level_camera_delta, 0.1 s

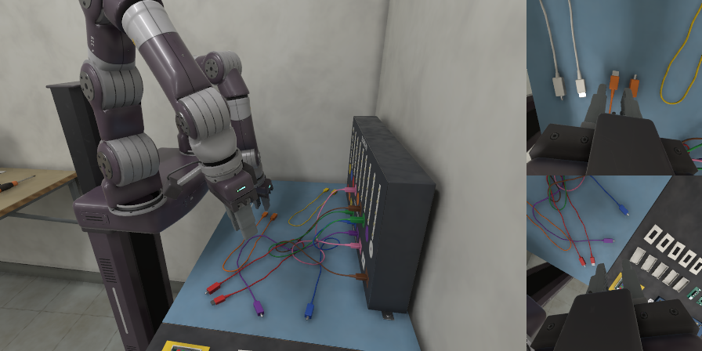R -44 300 458, 21 97 13, 55 0 -84, 26. L -17 508 910, 16 93 34, 90 0 -43, 26. Base. Camera 562, -1 40 92, 100 3 0

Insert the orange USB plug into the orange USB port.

R500500500 L499508500500498500500 B500500500
